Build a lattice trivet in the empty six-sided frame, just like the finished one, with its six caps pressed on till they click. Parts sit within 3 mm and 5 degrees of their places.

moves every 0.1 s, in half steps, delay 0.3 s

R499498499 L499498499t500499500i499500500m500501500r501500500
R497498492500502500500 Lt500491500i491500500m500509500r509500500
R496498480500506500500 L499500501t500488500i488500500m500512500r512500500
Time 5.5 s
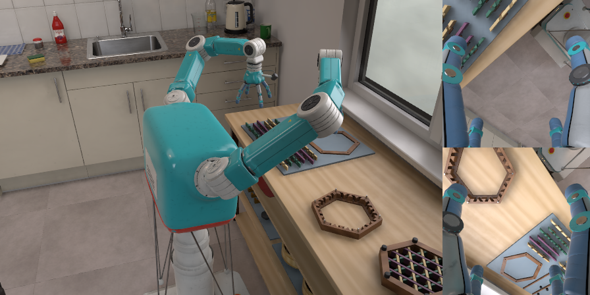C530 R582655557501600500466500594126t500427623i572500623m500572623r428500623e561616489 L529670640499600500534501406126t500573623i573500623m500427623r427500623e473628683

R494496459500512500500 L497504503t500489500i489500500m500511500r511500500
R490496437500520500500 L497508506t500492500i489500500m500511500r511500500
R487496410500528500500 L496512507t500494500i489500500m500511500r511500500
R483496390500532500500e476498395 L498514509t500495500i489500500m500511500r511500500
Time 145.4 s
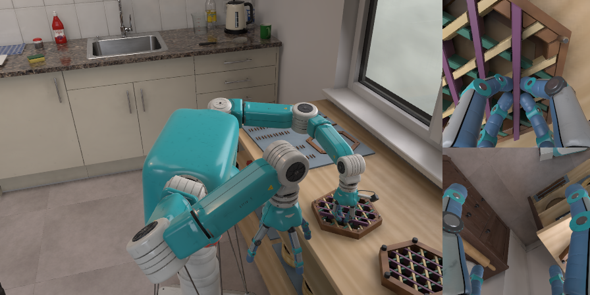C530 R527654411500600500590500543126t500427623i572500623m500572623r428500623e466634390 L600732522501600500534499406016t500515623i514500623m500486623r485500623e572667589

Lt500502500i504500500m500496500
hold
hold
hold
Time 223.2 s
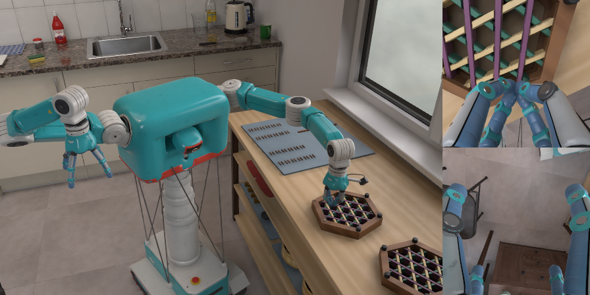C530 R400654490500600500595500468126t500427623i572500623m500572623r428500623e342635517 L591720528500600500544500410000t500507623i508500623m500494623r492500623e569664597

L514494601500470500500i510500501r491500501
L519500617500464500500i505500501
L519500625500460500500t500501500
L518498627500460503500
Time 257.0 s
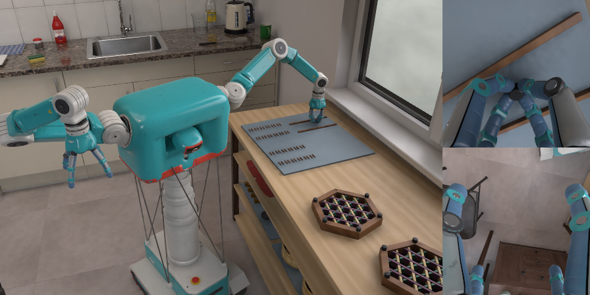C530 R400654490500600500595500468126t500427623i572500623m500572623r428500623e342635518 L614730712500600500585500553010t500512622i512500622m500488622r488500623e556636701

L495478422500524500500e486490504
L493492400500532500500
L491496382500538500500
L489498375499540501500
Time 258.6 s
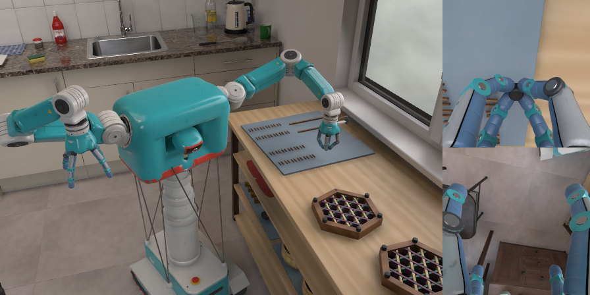C530 R400654490500600500595500468126t500427623i572500623m500572623r428500623e342635518 L607722615500600500587500450010t500512622i512500622m500488622r488500623e577650682

L491496373500540500500
L489498375499540499500
L490498380499540499500
L490498394499534499500
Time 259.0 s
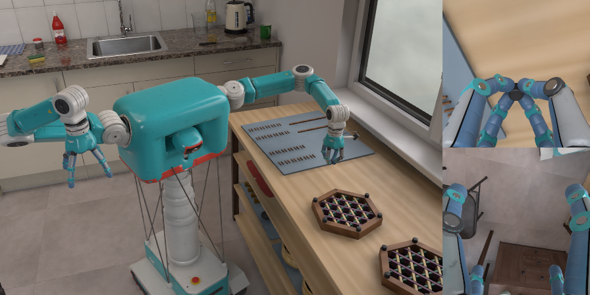C530 R400654490500600500595500468126t500427623i572500623m500572623r428500623e342635518 L606722591500600500570500429010t500512622i512500622m500488622r488500623e585660660

L493498415501526499500
L496498445501518499500
L497500468499512499500
L499500486
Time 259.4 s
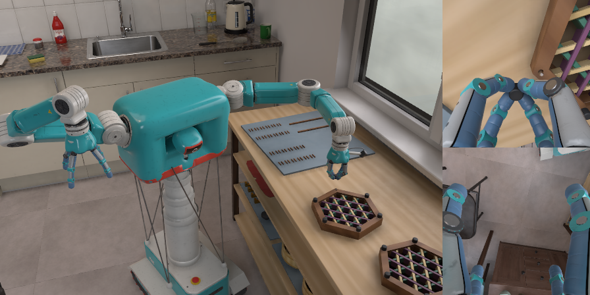C530 R400654490500600500595500468126t500427623i572500623m500572623r428500623e342635518 L604723567500600500550500413010t500512622i512500622m500488622r488500623e586665637

L498500496
hold
hold
hold
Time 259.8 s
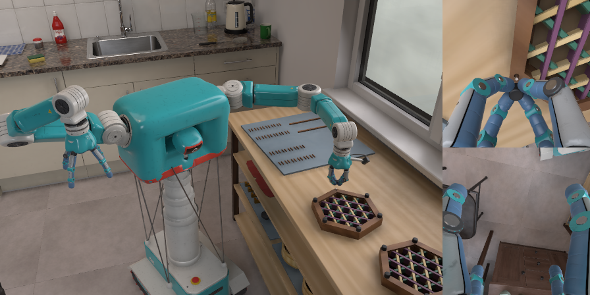C530 R400654490500600500595500468126t500427623i572500623m500572623r428500623e342635518 L603723563500600500545500411010t500512622i512500622m500488622r488500623e585666633

hold
L500510500
L499522501
L499522501
L499514501
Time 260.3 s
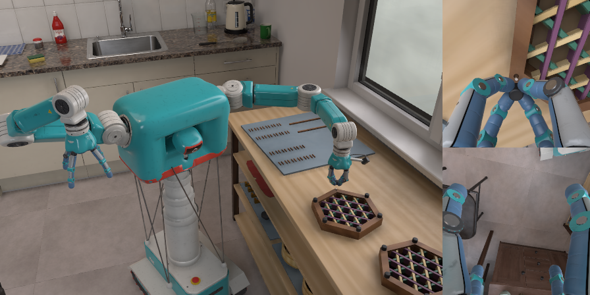C530 R400654490500600500595500468126t500427623i572500623m500572623r428500623e342635518 L603725563500600500545500411010t500512622i512500622m500488622r488500623e585667633

L499508501
L500504500
L500504500i489501494r512501493
L499504501
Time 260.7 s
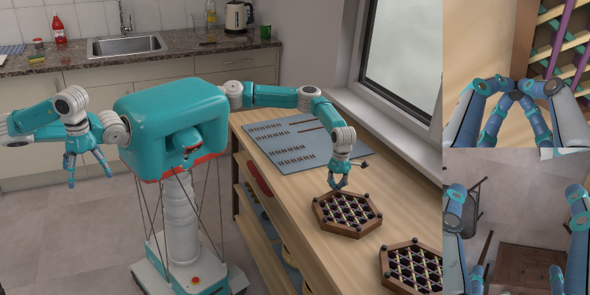C530 R400654490500600500595500468126t500427623i572500623m500572623r428500623e342635518 L603728563500600500545500411010t500512622i512500622m500488622r488500623e585669633

L499504501
L499504501
hold
hold
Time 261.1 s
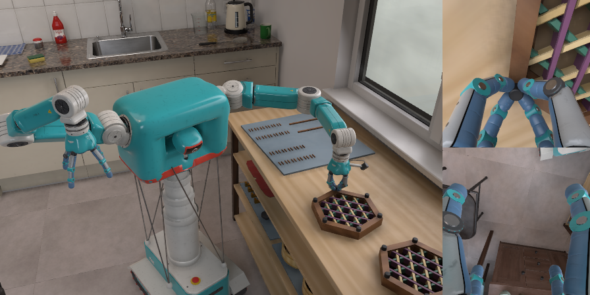C530 R400654490500600500595500468126t500427623i572500623m500572623r428500623e342635518 L603730563500600500545500411010t500512622i512500622m500488622r488500622e585669633

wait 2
Lt500494497i491501496m500508496r509501495
Lt500498499i497500499m500503499r503500499
Lt500501500i501500500m500499500r499500500
Lt500502500i502500500m500498500r498500500
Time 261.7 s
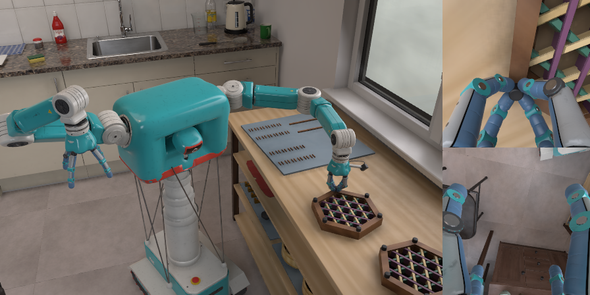C530 R400654490500600500595500468126t500427623i572500623m500572623r428500623e342635518 L603730563500600500545500411010t500512622i512500622m500488622r488500622e585670633

Lt500502500i502500500m500498500r498500500
hold
Lt500501500
Lt500502500i501500500m500499500r498500500
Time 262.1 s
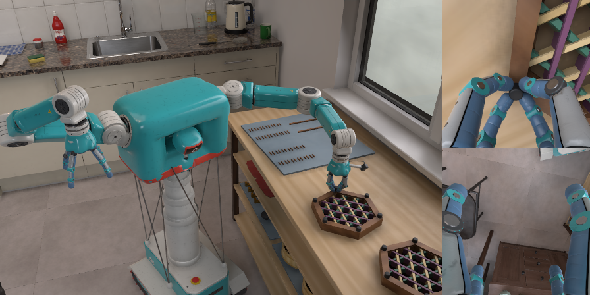C530 R400654490500600500595500468126t500427623i572500623m500572623r428500623e342635518 L603730563500600500545500411015t500514623i514500623m500486623r486500623e585669633

L500496500i502500500m500498500r498500500
L499484501r498500500
L499472501t500497501i496500501m500503501r503500501
L499474501i496500500
L499486501t500496500i495500500m500505500r505500500
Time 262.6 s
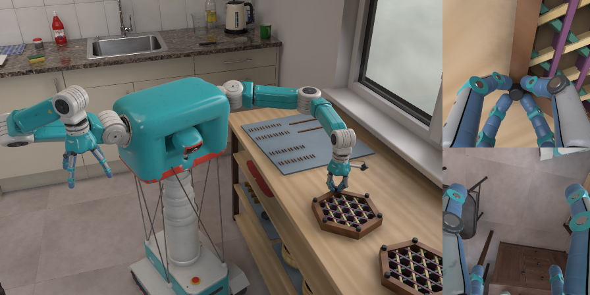C530 R400654490500600500595500468126t500427623i572500623m500572623r428500623e342635518 L603729563500600500545500411019t500516623i516500623m500484623r484500623e585669633

Lt500495500i494500500m500506500r506500500
Lt500495500i495500500m500506500r506500500
L500498500t500495500i494500500m500506500r506500500
L500500500t500495499i494500499m500506499r507500499
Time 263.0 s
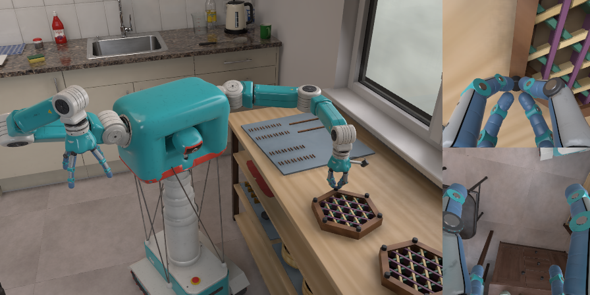C530 R400654490500600500595500468126t500427623i572500623m500572623r428500623e342635518 L603726563500600500545500411008t500511623i511500624m500489624r489500624e585668633

L499504501t500495499i494500499m500506499r506500499
L499508501t500497499i495500498m500505498r505500498
L499512501t500496498i493500496m500508496r508500496
L500516500t500496497r508500495
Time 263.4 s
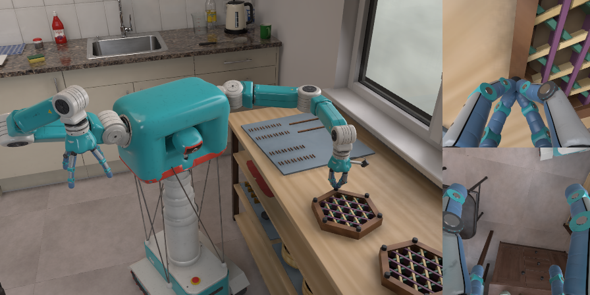C530 R400654490500600500595500468126t500427623i572500623m500572623r428500623e342635518 L603726563500600500545500411002t500508624i508500625m500492625r492500625e585668633

hold
hold
hold
L499504501m500507496r508500496
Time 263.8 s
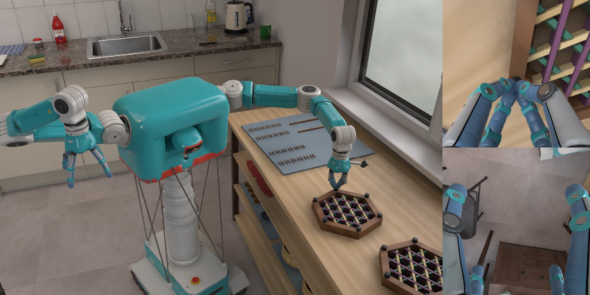C530 R399654490500600500595500468126t500427623i572500623m500572623r428500623e342635518 L603727563501600500545499411001t500507623i508500624m500492624r492500624e585668633

L499490501t500506501i503500499m500497499r497500499
L501466501501498501500t500524502i522500501m500478501r478500501
L504440504500492500500t500531501i533500500m500470500r470500500
L512426511500476500500t500530499i532500499m500468499r468500499
L521424516500460500500
L531426522500442500500m500488499
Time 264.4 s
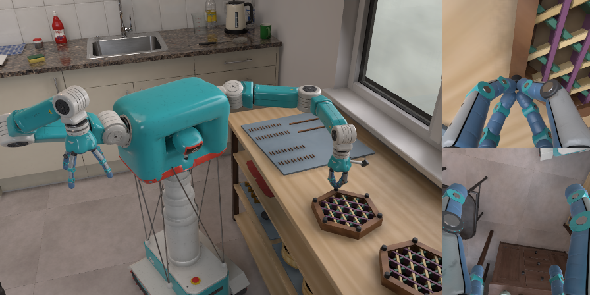C530 R400654490500600500595500468126t500427623i572500623m500572623r428500623e342635518 L604722563500600500547500411024t500521625i517500624m500483624r483500624e585665633

L540430528500428500500
L544442532499418501500i502500500
L544460532499416501500r499500500
L547478532500414500500
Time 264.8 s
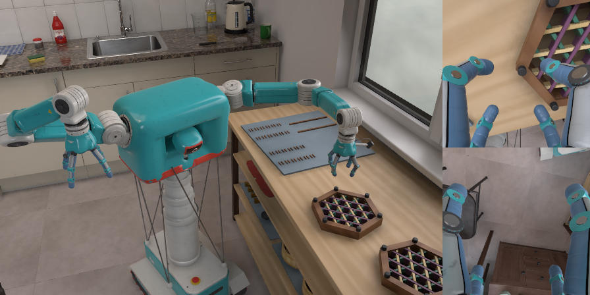C530 R400654490500600500595500468126t500427623i572500623m500572623r428500623e342635518 L609707567500600500575500433073t500544623i543500623m500457623r457500623e585658635

L545490530501416501500
L540496528501426501500
L532498524500438500500
L522498517500458500500
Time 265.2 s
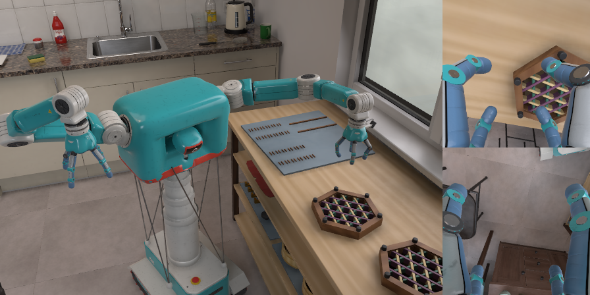C530 R400654490500600500595500468126t500427623i572500623m500572623r428500623e342635518 L619700573500600500600500490075t500545623i544500623m500456623r456500623e585656636

L513498509500474500500
L504496504
hold
hold
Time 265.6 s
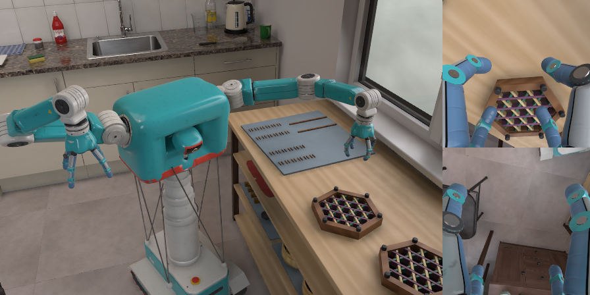C530 R400654490500600500595500468126t500427623i572500623m500572623r428500623e342635518 L626700578499600500595501531075t500545623i544500623m500456623r456500623e585656637

L500498500
hold
hold
hold
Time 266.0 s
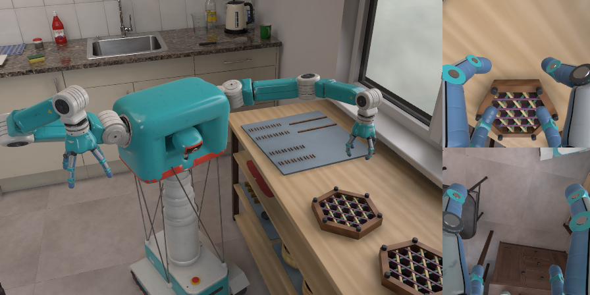C530 R400654490500600500595500468126t500427623i572500623m500572623r428500623e342635518 L626700578500600500594500533075t500545623i544500623m500456623r456500623e585656637

hold
hold
hold
hold
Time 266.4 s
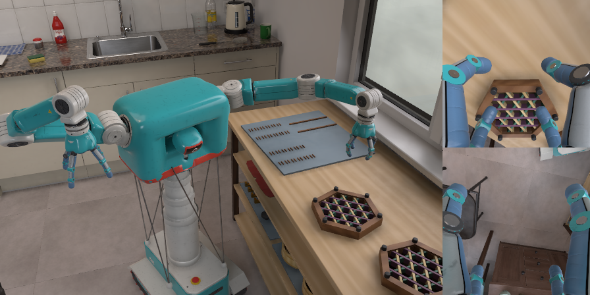C530 R400654490500600500595500468126t500427623i572500623m500572623r428500623e342635518 L626700578500600500594500533075t500545623i544500623m500456623r456500623e585656636

hold
hold
hold
hold
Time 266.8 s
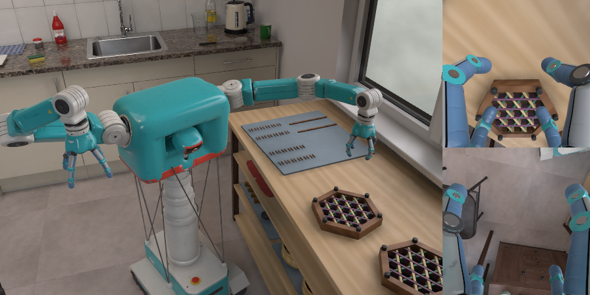C530 R400654490500600500595500468126t500427623i572500623m500572623r428500623e342635518 L626700578500600500594500533075t500545623i544500623m500456623r456500623e585656636

done
